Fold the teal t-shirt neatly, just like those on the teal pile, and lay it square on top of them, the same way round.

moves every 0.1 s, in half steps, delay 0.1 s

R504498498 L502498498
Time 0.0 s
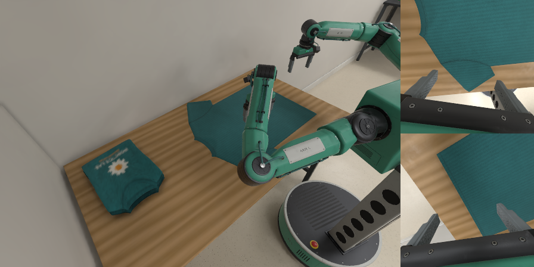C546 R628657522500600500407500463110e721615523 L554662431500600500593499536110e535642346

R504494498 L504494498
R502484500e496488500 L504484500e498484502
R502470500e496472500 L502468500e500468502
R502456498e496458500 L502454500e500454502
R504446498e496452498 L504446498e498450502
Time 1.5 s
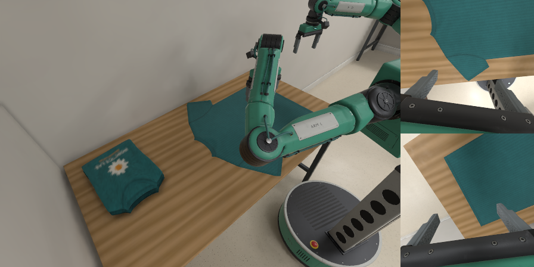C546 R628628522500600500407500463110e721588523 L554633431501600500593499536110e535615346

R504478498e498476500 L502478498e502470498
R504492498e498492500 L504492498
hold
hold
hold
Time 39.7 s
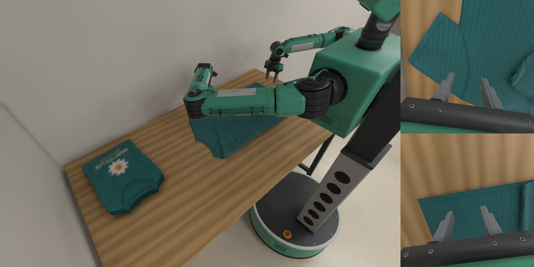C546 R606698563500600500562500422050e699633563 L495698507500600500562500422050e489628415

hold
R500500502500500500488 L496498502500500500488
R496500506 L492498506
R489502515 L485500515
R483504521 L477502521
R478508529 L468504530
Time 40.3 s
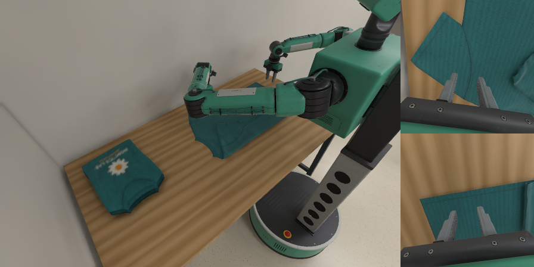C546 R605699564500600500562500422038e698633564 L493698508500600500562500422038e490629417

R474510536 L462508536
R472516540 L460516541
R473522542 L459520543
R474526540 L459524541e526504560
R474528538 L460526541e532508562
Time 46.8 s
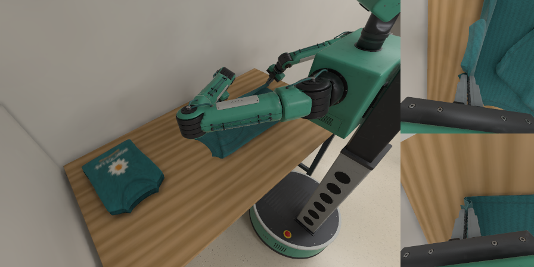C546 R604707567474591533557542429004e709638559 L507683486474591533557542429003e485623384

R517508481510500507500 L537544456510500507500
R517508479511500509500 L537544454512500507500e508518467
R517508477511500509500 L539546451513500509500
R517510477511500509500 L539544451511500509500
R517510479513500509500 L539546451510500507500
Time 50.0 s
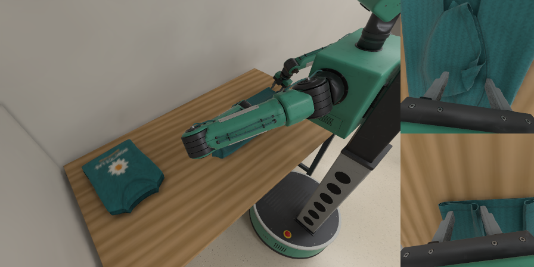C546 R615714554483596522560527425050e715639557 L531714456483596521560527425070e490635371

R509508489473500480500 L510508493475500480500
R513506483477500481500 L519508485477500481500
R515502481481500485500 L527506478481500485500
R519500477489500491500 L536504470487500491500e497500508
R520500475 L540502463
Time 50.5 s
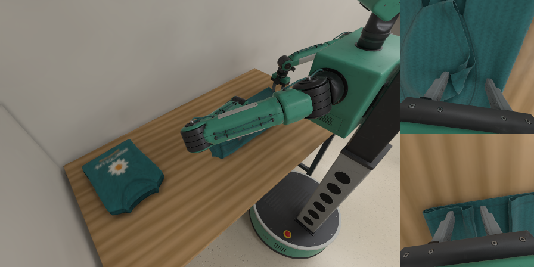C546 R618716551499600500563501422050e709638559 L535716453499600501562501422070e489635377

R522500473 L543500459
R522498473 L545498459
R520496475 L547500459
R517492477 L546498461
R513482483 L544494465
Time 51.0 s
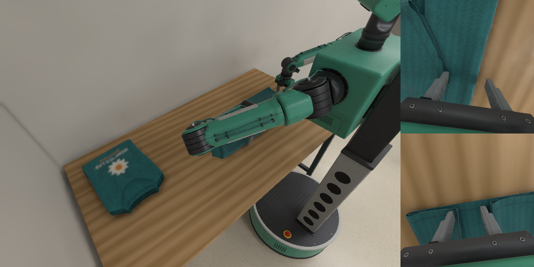C546 R623715544500600500562500422050e712639558 L547717443500600500562500422070e489637375

R509472489 L540486471502500500490
R504456496 L537472488
R498446502e501474508 L537454508500500500490
R489446513 L534444538
R483452523 L534442560
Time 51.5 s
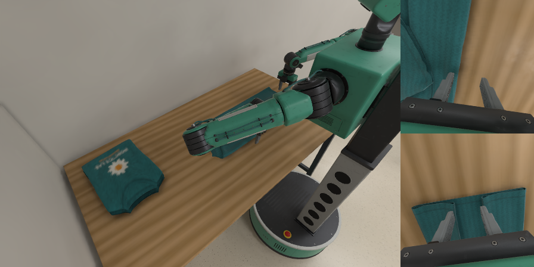C546 R624705543500600500563500422050e715635559 L557709440500600500562500422050e490639378

R480462527 L537450574e499504612
R480472527 L541460574
R485482519 L540472560
R491488511 L533484542
R496492502 L519492521
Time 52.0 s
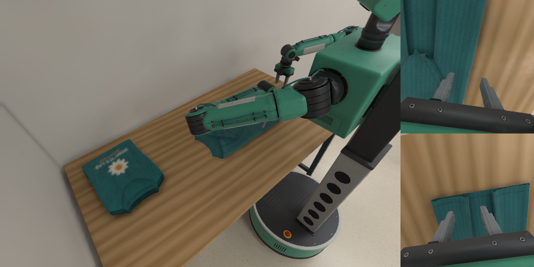C546 R619698549500600500563500422050e711632561 L567699458500600500562500422050e491641404

hold
R500498498
hold
R500498498500500500495 L500500500500500500495
R500498500500498500500 L504498502500498502500
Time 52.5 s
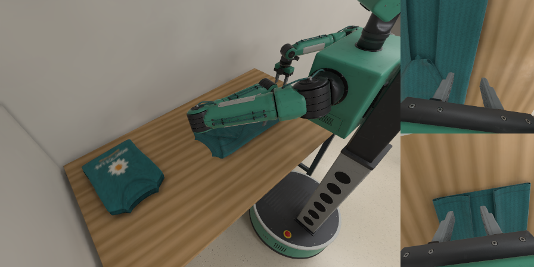C546 R619697550500600500563500422046e711631561 L568698460500600500562500422050e492642408

R498500500500496500500 L508498505500496502500
R496500502500492500500 L515498513500492500500
R494500502500486500500 L523500519500486500500
R490500505500482502500 L532500526502482500500
R488502507500478502500 L538500536502478500500
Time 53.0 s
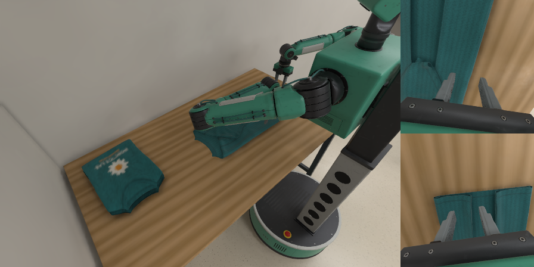C546 R618698550500600500568500427045e710631561 L572698463500600499568500427045e494644414

R489504509500472500500 L547498543502472500500
R487506511500466500500 L553500547500466500500
R485506511500462500500 L559500550500464500500
R483506511500462500500 L560500554502462500500e553526573
R483508509500462500500 L561500552502460500500e554524569
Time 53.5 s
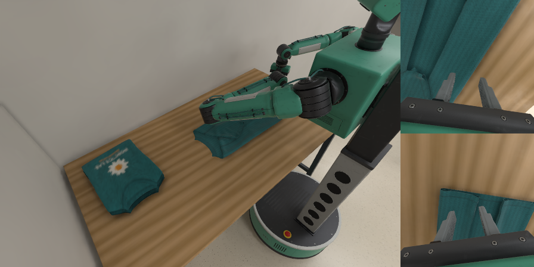C546 R614699554500600500586500450045e707632562 L585699476500600499586500449045e504652431

R485508509500462500500 L559502552502460500500
R487508509500460502500 L559502550502460500500e554516561
R487510509502460502500 L557502548502462500500e546494563
R488510507502460500500 L557504548502462500500e548494559
R488510505500462500500 L555504549502462500500e553508549
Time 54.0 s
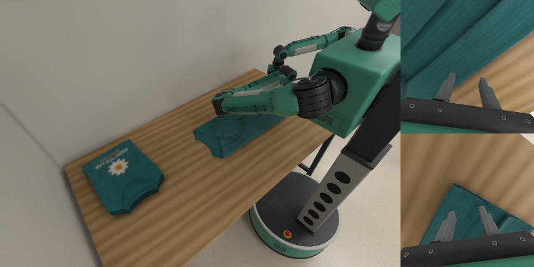C546 R610703557500600500599500484045e702632563 L601700490500600499599500484045e518656448

R488512505500462500500 L555504545502460500500
R490512503500460500500e484498503 L555504545502460500500
R492512503500460500500e486496503 L555504543502462498500e556508536
R492512503500462500500 L555506543504462498500e549488543
R492514501500462502500 L553506543504460500500e549488541
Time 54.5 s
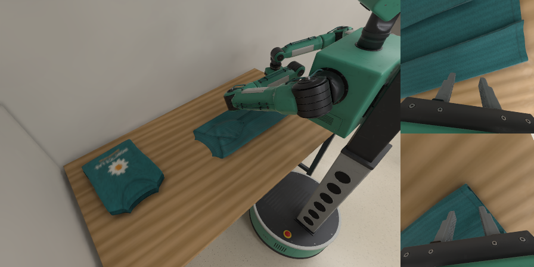C546 R607706558500600500598500520045e699632564 L616701503500600499598500520045e534659460

R492516501500460502500 L553506543502460500500e556502532
R494520500500460500500 L553510541502462500500
R494520500500462500500 L555514539502462500500
R496518498502464500500 L553524539502464500500
R500516498502470500500 L548534537502470498500
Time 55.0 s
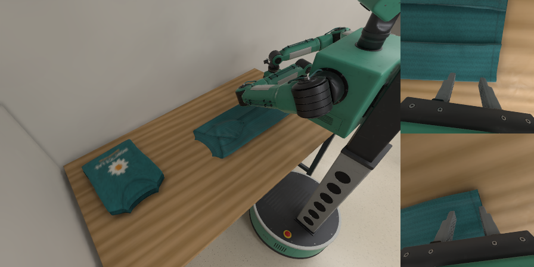C546 R605712559500600499585500553045e696633564 L630705515499600499585501553045e549659469

R500514498500482500500 L536538528502482498500
R500512498 L523536515
R500508496 L508532505
R500506496 L502528500502500500500
L498520496
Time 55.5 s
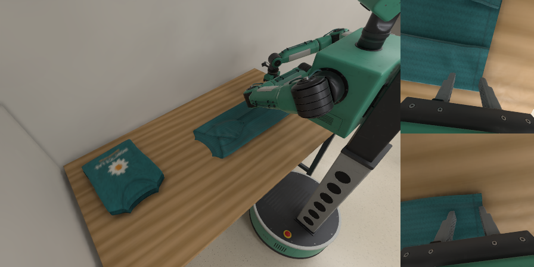C546 R606715559500600500578500562045e695635564 L637715520500600499578500562045e560663470

R500502498 L500512498
L500504498
hold
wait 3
R498496498
hold
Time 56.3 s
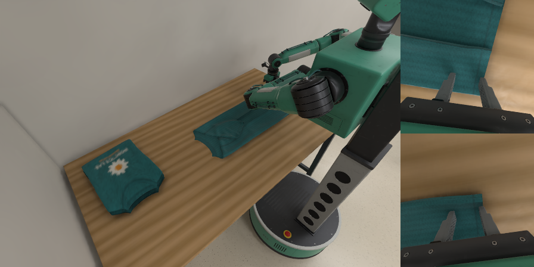C546 R606716559500600500578500562045e695635563 L637717520500600500578500563045e560665469

hold
hold
R500502496 L500502498
R500506496 L502508496
R500510498 L502512494e502498502
R500510498 L502512494
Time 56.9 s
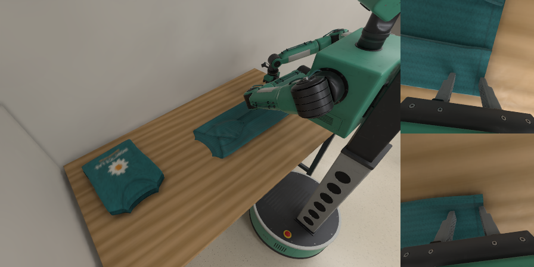C546 R605717559500600500578500562045e695635563 L637718520500600500578500563045e560665469

R498510498 L502512496
R498508498 L502510496
R500504498
hold
hold
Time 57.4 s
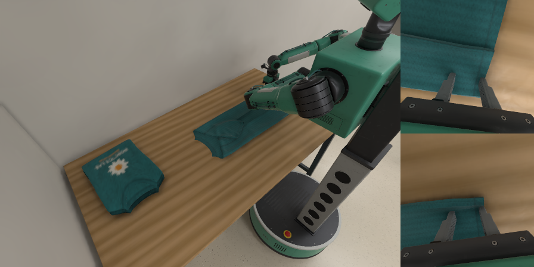C546 R605719559500600500578500562045e694636563 L637720519500600500578500563045e560665469

R498502496500500500496 L498504494500500500495
R496502492500500500490 L496504492500500500490
R494502492 L493504490
R493502490500500500490 L491504491498500500490
R493502490 L489504491
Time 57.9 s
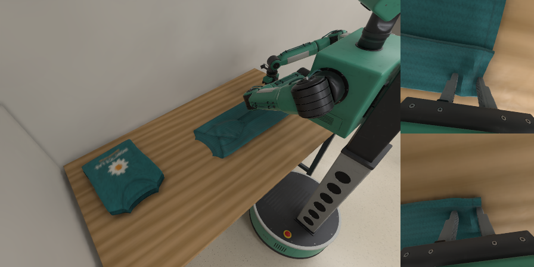C546 R604719559500600500578500562026e693637563 L637720519500600501578499562027e559666468

R493504490500500500493 L489504491498500502492
R494502492 L489504491
R494502492500500500492 L491504491500500502492
R491502491 L491504491500500500500
R493502490500500500494 L491504491500500500494
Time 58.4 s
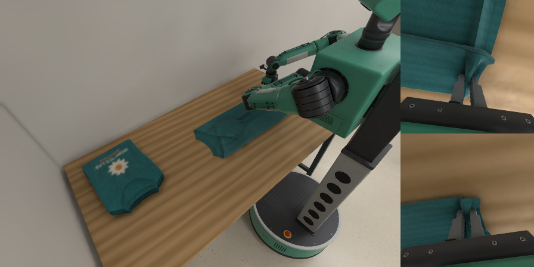C546 R602719557500600500578500562012e691637563 L635720517500600501578500562012e557666467

R496502492500500500494 L492504493498500500494
R496502494 L494504494
L496504494
hold
hold
hold
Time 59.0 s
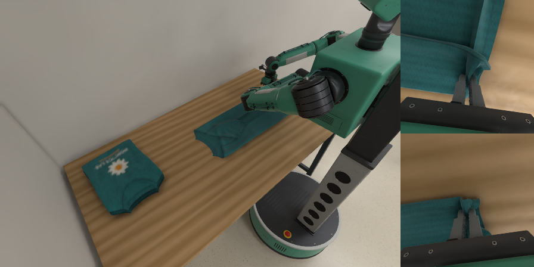C546 R601719556500600500578500562008e690637563 L634720516500600500578500562008e556666466

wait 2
R491488489 L489488489502500500500
R481472481502500498500 L479474481502500498500
R470462476504500496500 L470464476504500496500
R468458474504500496500 L468460472504500496500
R466456472504500496500e456480507 L468458470504500496500
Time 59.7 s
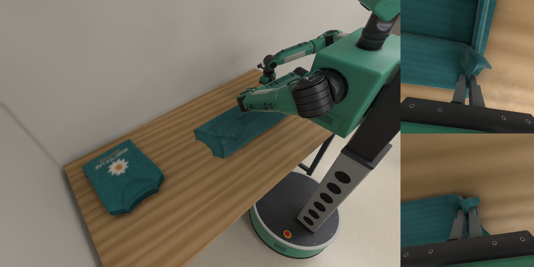C546 R597713553502600502578497562008e686636564 L629715513502600502578497562008e550666464

R464452470504500494500e448480505 L466454470504500494500
R462450468506500494500 L462452468504500494500
R460448464506500494500 L458450465504500494500e444484477
R458446463506500494500 L458446463506500494500
R456442463505500492500 L456444463506500494500
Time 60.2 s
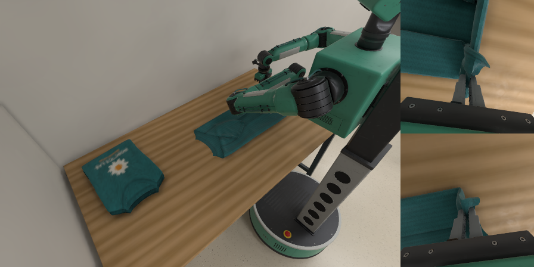C546 R587701545508600506578490562008e674632565 L619702505508600506578490562008e537664459

R454442463505500492500 L455444461503500492500
R451440461505500492500 L453442461505500492500
R453440461506500494500 L453442461506500494500
R453440461506498494500 L453442461506500494500
R453440461508498494500 L455442461506500494500
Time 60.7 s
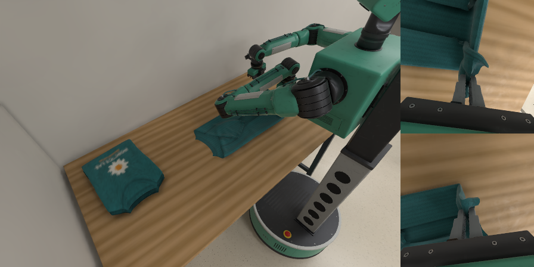C546 R575685535514598511577482561008e656626563 L607687495514598512577482561007e523660450

R453440461507500492500e424458479 L455442461505500492500
R454440463505500492500e424436477 L455442461503500492500
R454442463505500492500e426420473 L456442463504500494500
R458444465506500494500 L458446465506500494500
R460446466506500494500 L462448464506500494500
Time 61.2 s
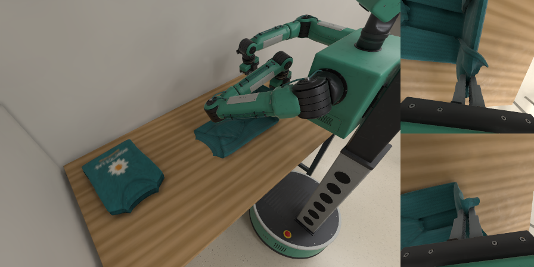C546 R562670525521596517575473560008e637612557 L595672486521596517575473560007e510655438

R464450468506500494500e444432464 L464452466504500494500
R464452470506500496500e447422461 L466454470504500494500
R466454472504500496500e455430461 L468456472504500494500
R470460474504500496500e462448462 L472460476504500496500
R475462480504500496500e466464466 L475466480504502496500
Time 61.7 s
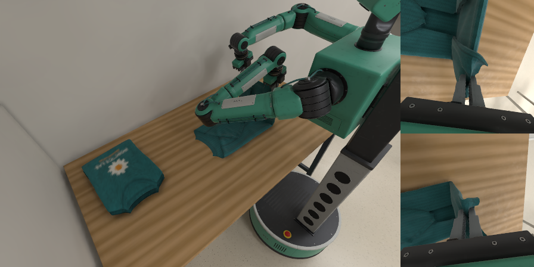C546 R553658517526594521573467559008e623596548 L585660478526594521573466559007e500649426

R481470483e472480474 L481472481
R489482489e485490485 L489482489500500498500
R500492496502500500500e492500493
hold
hold
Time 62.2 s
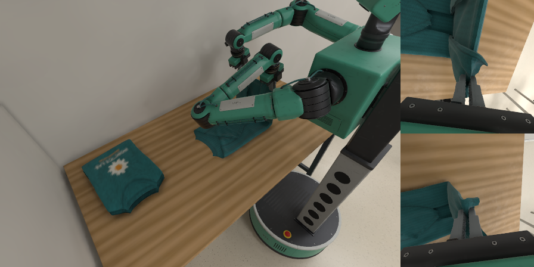C546 R549653514528593522573464558008e617590542 L581655475528593522573464558007e496646420

R502498500
hold
hold
L506500500
hold
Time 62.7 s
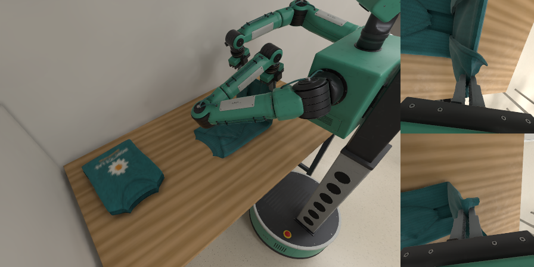C546 R549653514528593522573464558008e617590542 L581655475528593522573464558007e496646420

hold
hold
hold
hold
R504498500
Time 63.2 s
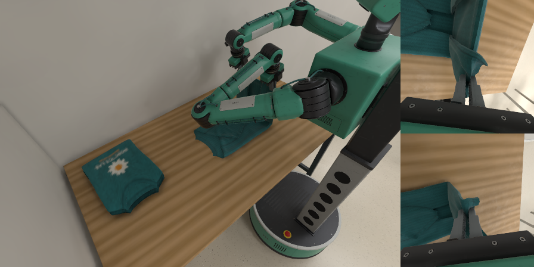C546 R549653514528593522573464558008e617590542 L581655475528593522573464558007e497646421

L504498500 B500501500
R506498502 L506498502 B500502500
R508498503 L508498503 B500503500
R508498505 L508498503 B500504500
R510498505 L510498505 B500505500
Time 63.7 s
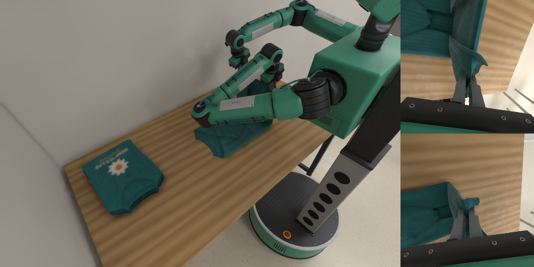C546 R549653514528593522573464558008e617590542 L581655475528593522573464558007e496646421

R512498505 L512498507 B500505500
R512498507 L514498507 B500506500
R515498511 L515498509 B500507500
R517498511 L515498509 B500509500
R517498511 L517498509 B500509500
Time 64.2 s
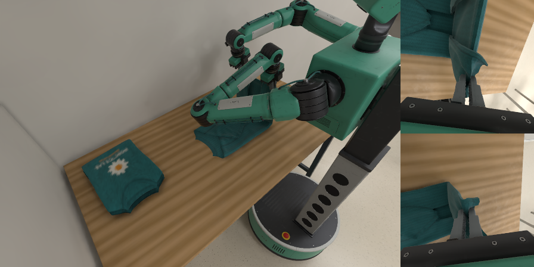C546 R549653515528593522573464558008e617590542 L581655475528593522573464558007e496646423

R517498511 L519498511 B500510500
R519498513 L521498513 B500511500
R521498515 L521498515 B500512500
R521498515 L521498515 B500512500
R523498515 L523498515 B500513501
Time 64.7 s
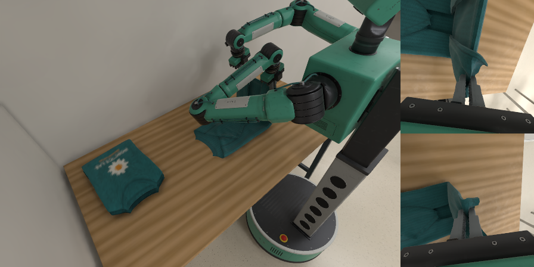C546 R549653515528593522573464558008e617590542 L581655475528593522573464558007e494646426

R525498514e521494513 L525498514 B500513500
R523498517 L525498516 B500514500
R525496518 L525498516 B500515500
R525498518 L525500518 B499515500
R525498516 L525500518 B499516500
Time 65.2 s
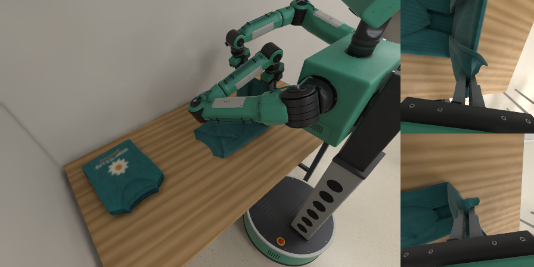C546 R549653515528593522573464558008e617589541 L581655475528593522573465558007e493646429

R529498518 L529498518 B500516500
R529496520 L529496518502500500500 B500517500
R527498520 L527498520 B500517501
R527498520 L527500518 B500517500
R527498518 L527498518 B500517500
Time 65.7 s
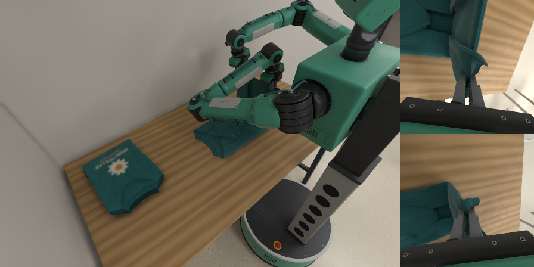C546 R549653515528593522573464558008e618589540 L581655475528593522573464558007e492646431

R529498522e529496512 L529498520 B500518500
R529498520e531492512 L529498520 B500518500
R529498520 L529498520 B500518500
R529498520 L529498520 B500518500
R529498520 L529498520 B500518500
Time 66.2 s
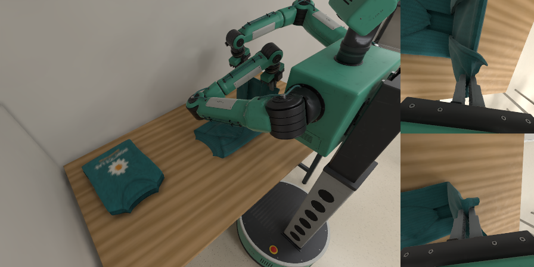C546 R549653515528593522573464558008e619588538 L581655475528593522573464558007e490645433

R527498520 L529498520 B499518500
R527498520 L529498518 B499517501
R529498518 L529498518 B500517501
R529498518 L529498518 B500517500
R527498520 L525498520 B500517500
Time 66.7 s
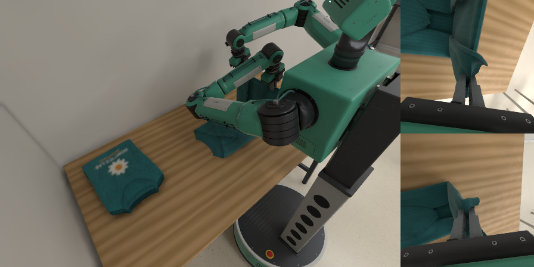C546 R549653514528593522573464559008e620588535 L582655475528593522573464558007e490644433

R525498518 L525498518 B500517500
R525498516 L525498516 B500517500
R525498516 L525498516 B500516500
R525498516e526496504 L525498516 B500515500
R523498517 L525498516 B500515500
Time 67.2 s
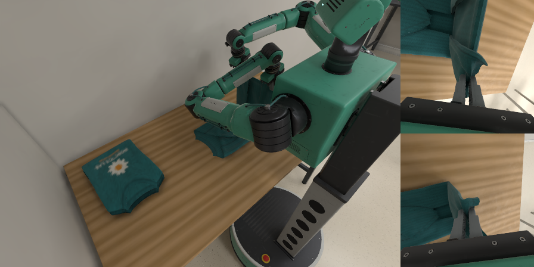C546 R549653514528593522573464559008e621589531 L581655475528593522573464558007e489643433

R523498517 L523498515 B500515500
R521496513 L521498513 B500514500
R519496513 L519498513 B500513500
R519498513 L519498513 B500512500
R519498513 L519498511 B500511500
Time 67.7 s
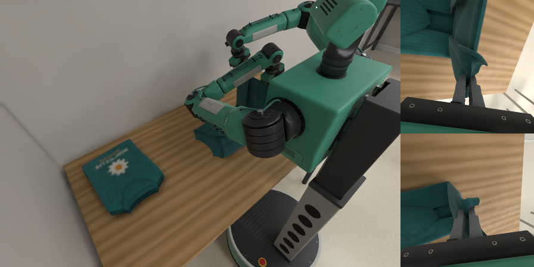C546 R549653515528593522573464558008e622588528 L581655475528593522573464558007e489642433

R517498511 L519498509 B499511500
R515498509 L517498509 B499510500
R514496507 L512498507 B500510500
R512496507 L512498507 B500509500
R510498507 L510498507 B500508500
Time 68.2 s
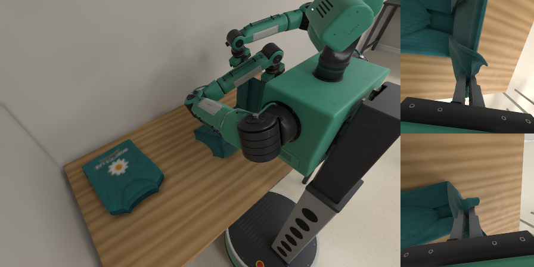C546 R549653514528593522573464558008e623589525 L581655475528593522573464558007e489641432

R510500505 L510498505 B500506500
R510498503 L510498503 B500506500
R508498503 L508498503 B500505500
R504496502 L504498502 B500504500
R502498500 L502498500 B500503500
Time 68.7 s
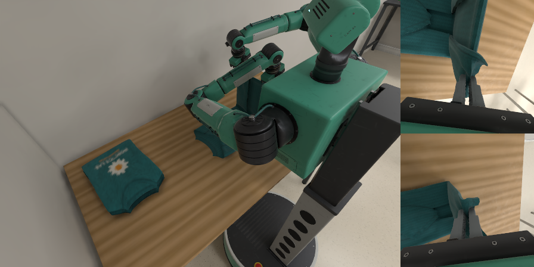C546 R549653514528593522573464559008e624589523 L581655475528593522573464558007e488641431

R502498500 L504498500
hold
hold
R502498498
hold
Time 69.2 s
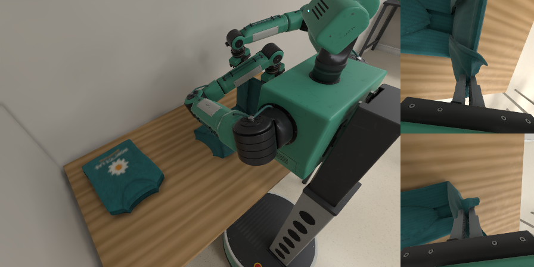C546 R549653515528593522573464558008e624589522 L582655475528593522573464558007e489641431

hold
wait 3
R498502494 L498502494
R491506491502500498500 L491506491
R485514485 L485514485502500498500
R477520481504500496500 L479520481504500496500
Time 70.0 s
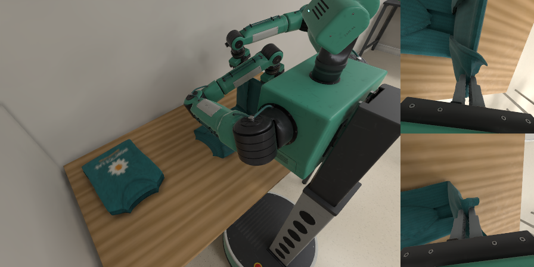C546 R549654514528593523573464558008e623590522 L581656474528593522573464558007e488641430

R470530474504500496500 L470530476504500494500
R464538468506500494500 L462538468506500494500
R458546465506500494500 L456546463505500492500
R451550461508500494500 L451550461505500492500
R449552459507500492500e413522482 L449552459505500492500
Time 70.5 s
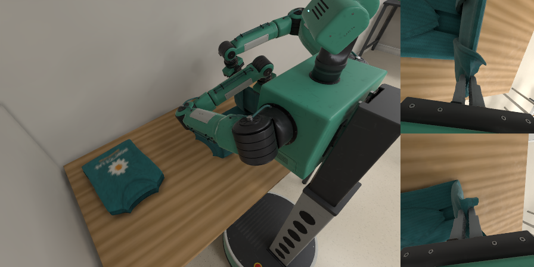C546 R539665507533591526571458557008e605595521 L571666467533590526570457557007e474653416

R449552457507500492500 L451552459507500492500
R449552457508500494500 L451554457505502492500
R451554459506500494500 L451554459505502492500
R449552459505498492500 L449554459505500492500
R449552459507498492500 L449554459505500492500
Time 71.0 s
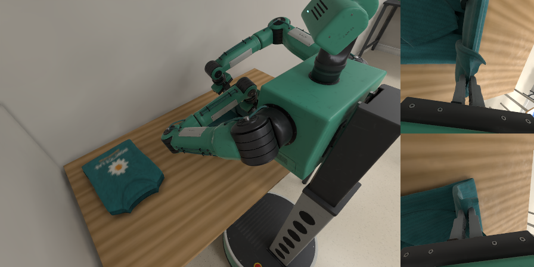C546 R527678497539587531568450554008e587602515 L559679458539587531568450554007e463662397

R449554459507500492500 L451552459507500492500
R451554461508500494500 L451552461507500492500e461510392
R451552459508500494500 L451554461505500492500
R451552459508500494500 L451554459505500492500
R451554459506500494500e430544436 L451552459505500492500
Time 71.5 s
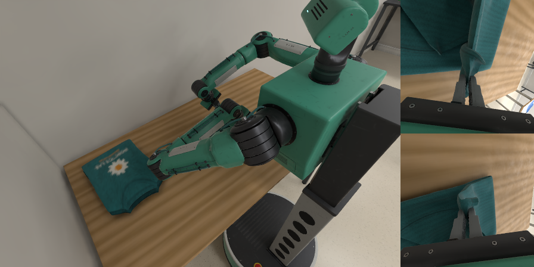C546 R513692487546581536564442551007e567613503 L545694447545582536564442551007e452667369

R453552461506498494500 L454552463507500492500
R458546465506498494500 L458548467506500494500
R464542470506500494500 L464542468506500494500
R470534476506500496500 L470534476504500494500
R477526481 L477526481504500496500
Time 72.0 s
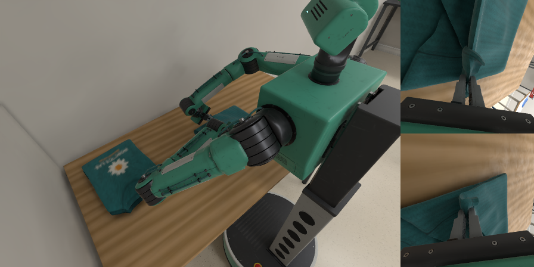C546 R501706477551576540559435547007e551624487 L533707437551576540559435548007e448665344

R485516487502498500500 L485516487
R494510492502500500500 L492510493
R498504496 L500504496
hold
hold
